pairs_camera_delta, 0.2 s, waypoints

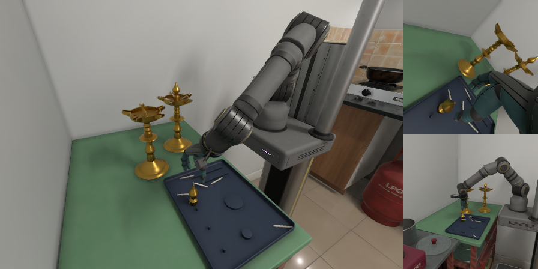R -22 110 523, -3 87 49, -65 -39 65, 56, tips 12 4 104, 18 74 105, 4 73 105. Base. Camera 467, 4 -88 -48

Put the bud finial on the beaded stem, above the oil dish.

position x=-1 y=+25 z=+5 rotation rx=-0.2 ry=-3.9 rz=-2.4 grip=-1 thumb thumb_x=+0 thumb_y=+0 thumb_z=+0 index index_x=+0 index_y=+0 index_z=+0 middle middle_x=+0 middle_y=+0 middle_z=+0 | base forward=+0 left=+0 turn_left=+0.0
